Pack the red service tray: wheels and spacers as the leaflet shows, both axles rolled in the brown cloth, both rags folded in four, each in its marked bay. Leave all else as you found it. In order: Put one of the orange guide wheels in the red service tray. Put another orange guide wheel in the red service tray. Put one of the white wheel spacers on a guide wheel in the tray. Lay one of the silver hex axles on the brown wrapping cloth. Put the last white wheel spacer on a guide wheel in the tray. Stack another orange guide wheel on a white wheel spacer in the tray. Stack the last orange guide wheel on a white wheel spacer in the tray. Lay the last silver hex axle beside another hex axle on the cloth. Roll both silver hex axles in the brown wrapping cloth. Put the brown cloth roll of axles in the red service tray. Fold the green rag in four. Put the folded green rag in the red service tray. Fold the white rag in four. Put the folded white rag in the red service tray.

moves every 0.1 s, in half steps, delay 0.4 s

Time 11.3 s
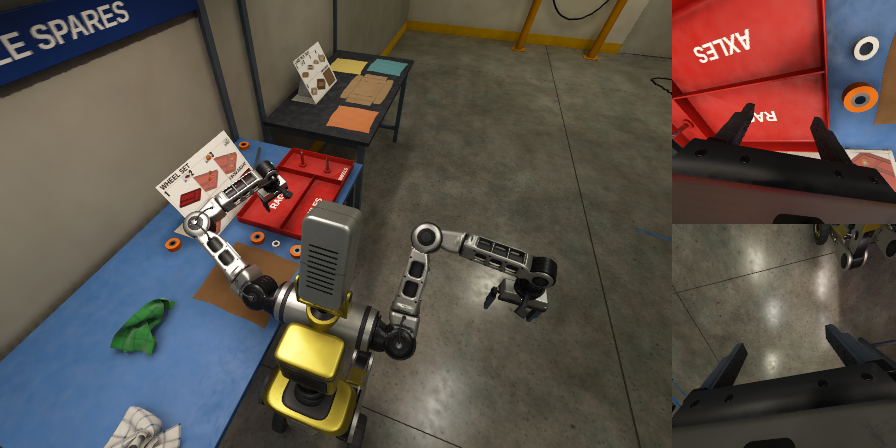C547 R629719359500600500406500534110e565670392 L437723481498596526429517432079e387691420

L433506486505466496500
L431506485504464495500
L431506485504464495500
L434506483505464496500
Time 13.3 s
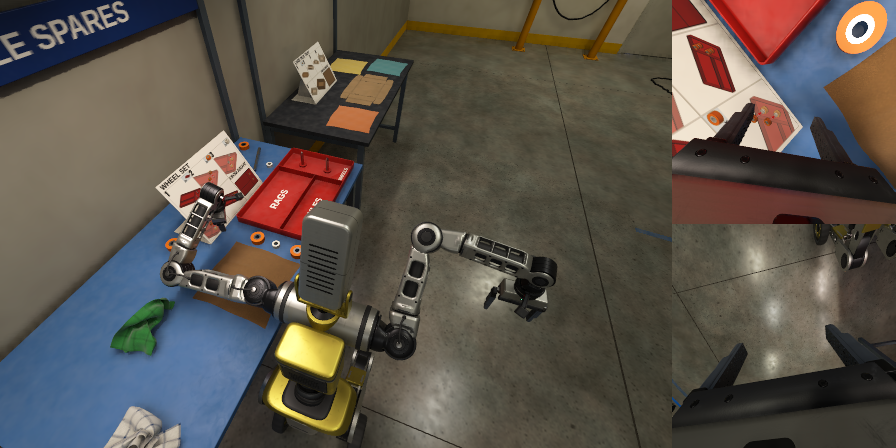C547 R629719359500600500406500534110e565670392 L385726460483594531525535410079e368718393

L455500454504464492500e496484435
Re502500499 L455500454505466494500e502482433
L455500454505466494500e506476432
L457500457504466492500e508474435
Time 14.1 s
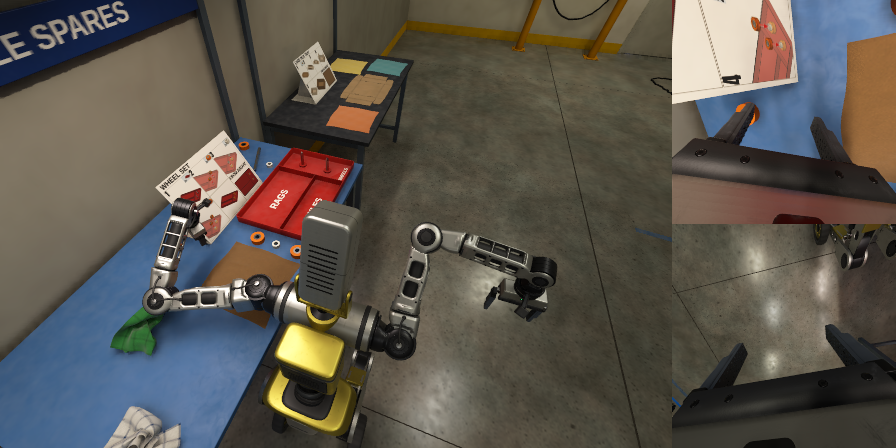C547 R629719359500600500406500534110e565670391 L365726440478594527571534438079e366715366

L467510503512470486500
L468510507512470486500
L469510509512470486500
L469510509513470485500
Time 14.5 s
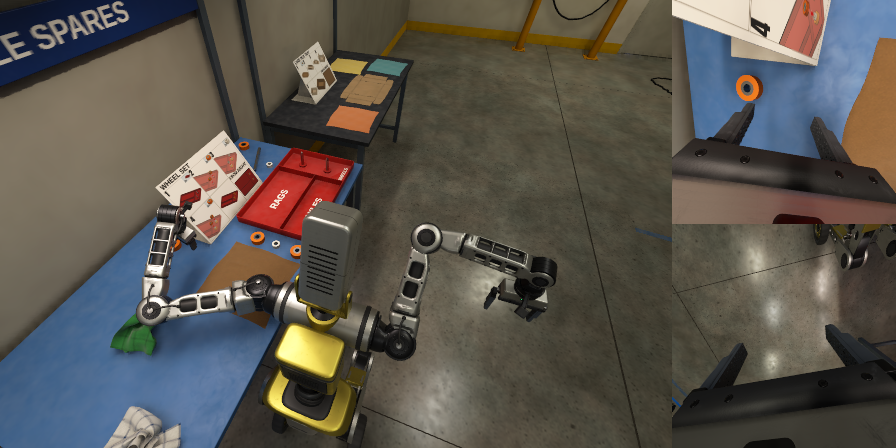C547 R629719359500600500406500534110e565670391 L356727434479594527586530460079e368710356

L469510509513470485500
L466510508512470486500
L469510509512470486500
L469510509513470487500
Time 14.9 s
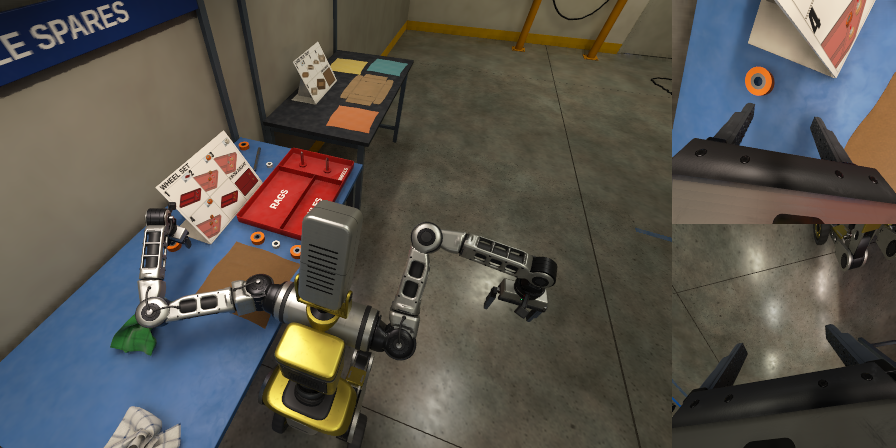C547 R629719359500600500406500534110e565670391 L349729435483594531596523484079e369710354

L466510508513470487500
L470508508510472487500e498512507
L479506506507478490500
L487504503505486494500
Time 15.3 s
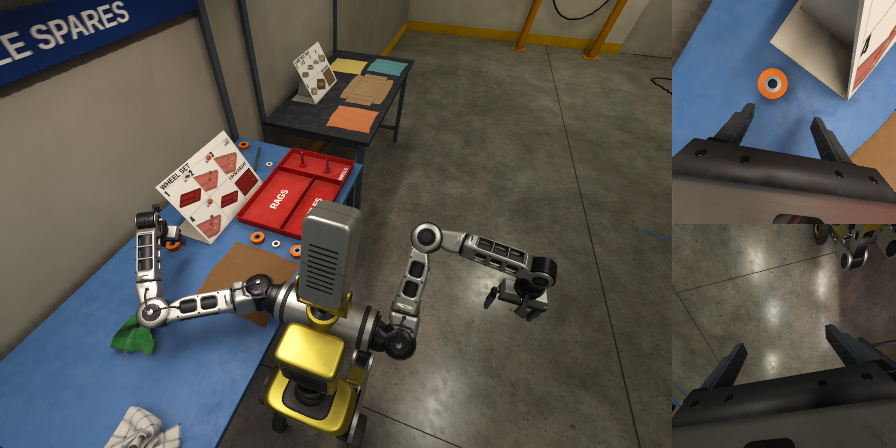C547 R629719359500600500406500534110e565670391 L342731437486592536599512509079e369711355

hold
hold
hold
hold
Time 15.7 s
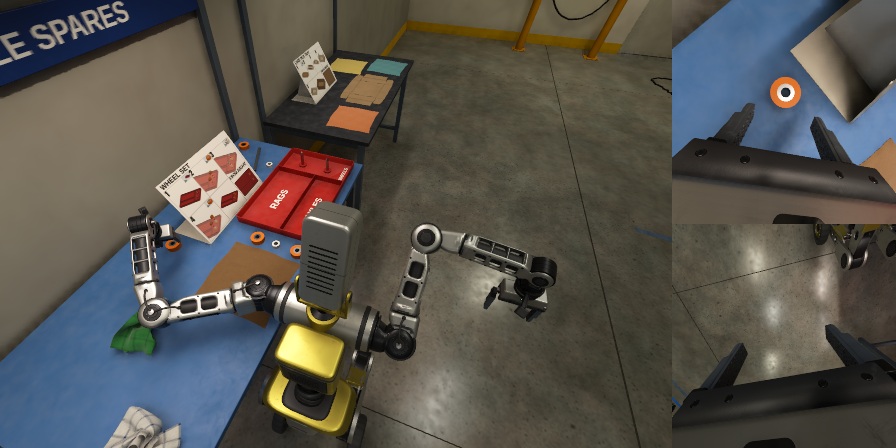C547 R629719359500600500406500534110e565670391 L336733439487591540596502527079e368714356

hold
L499500498
hold
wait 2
L499506508
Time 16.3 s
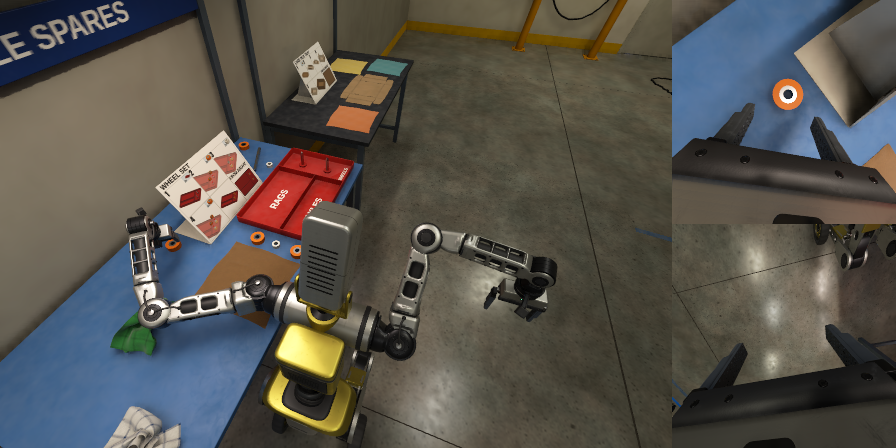C547 R629719359500600500406500534110e565670391 L335733439487590541595500531079e368714355

L498514517
L495524526
L493528530
L493530530
L495534529
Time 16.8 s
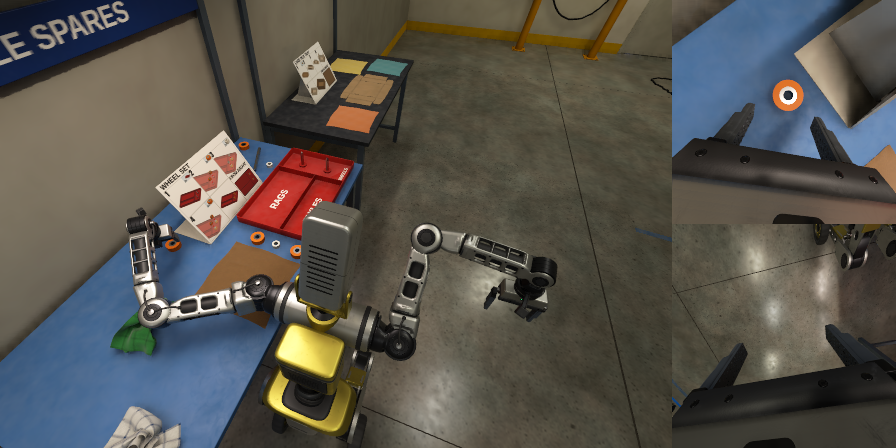C547 R629719359500600500406500534110e565670391 L335734440487590541595500531079e368714356

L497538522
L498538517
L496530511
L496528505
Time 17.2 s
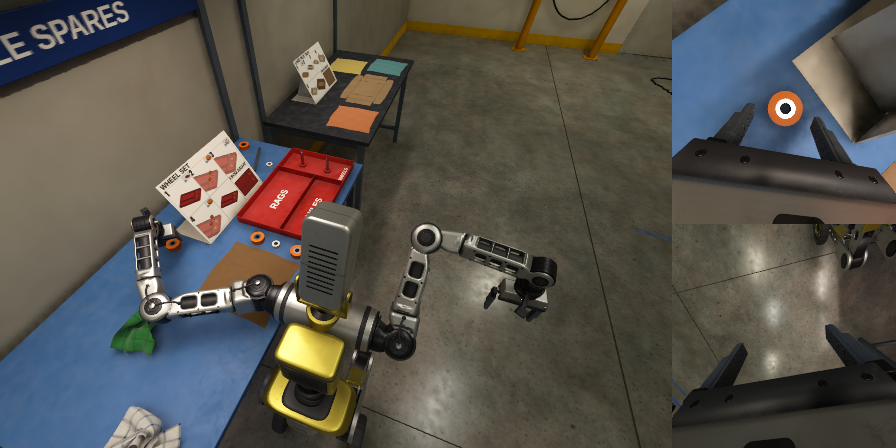C547 R629719359500600500406500534110e565670391 L334741446487590541595500531079e367714360

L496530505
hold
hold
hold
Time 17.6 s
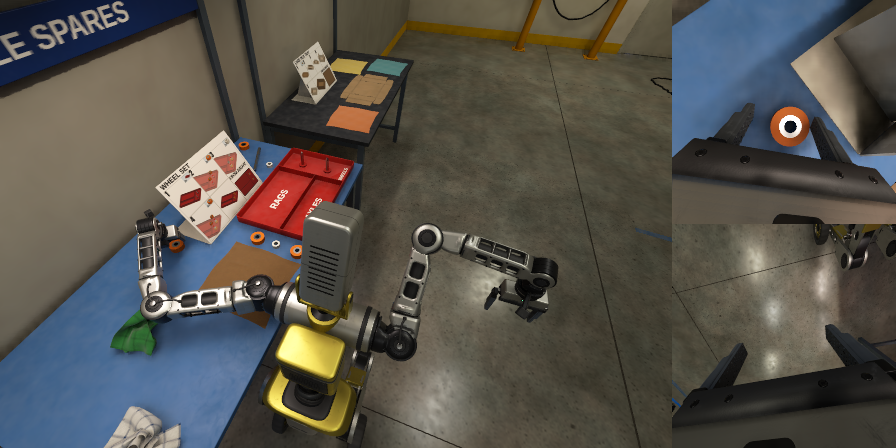C547 R630719359500600500406500534110e565670391 L333747449487590542595499531079e367715361

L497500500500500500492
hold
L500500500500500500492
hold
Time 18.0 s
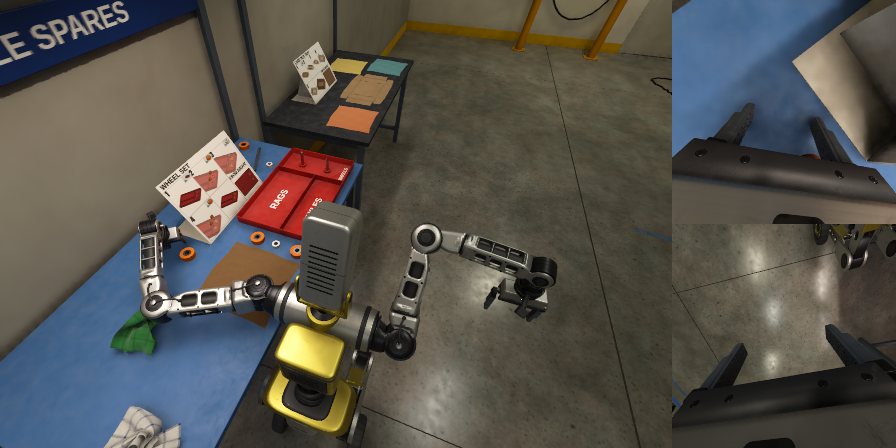C547 R629719359500600500406500534110e565670391 L333749450487590541595500531079e367716362

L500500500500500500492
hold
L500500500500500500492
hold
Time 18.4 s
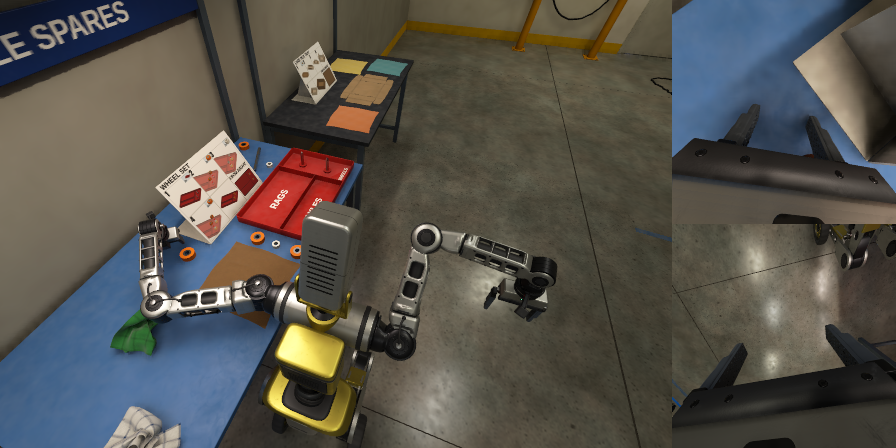C547 R629719359500600500406500534110e565670391 L333749450487590541595500531065e367716362

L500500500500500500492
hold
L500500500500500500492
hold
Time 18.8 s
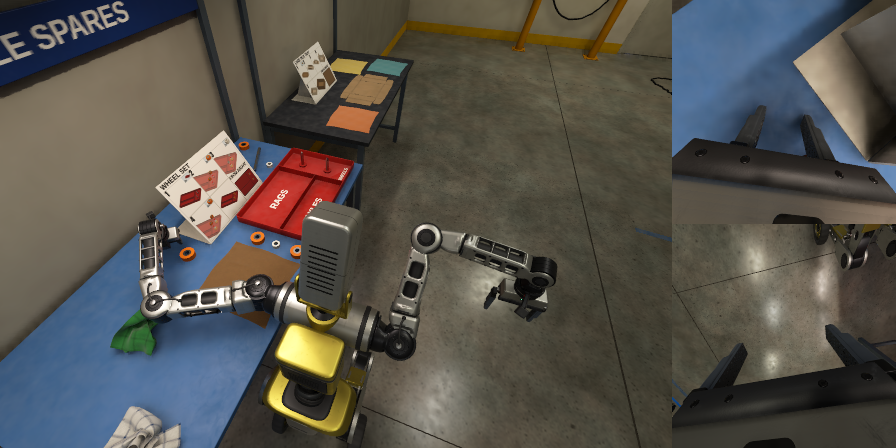C547 R629719359500600500406500534110e565670391 L333749450487590541595500531049e367716362

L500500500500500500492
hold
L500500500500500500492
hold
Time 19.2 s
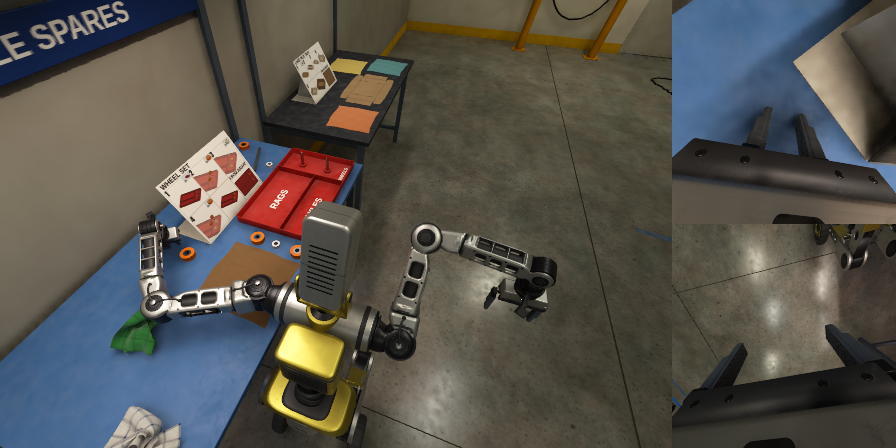C547 R629719359500600500406500534110e565670391 L333749450487590541595500531033e367716362

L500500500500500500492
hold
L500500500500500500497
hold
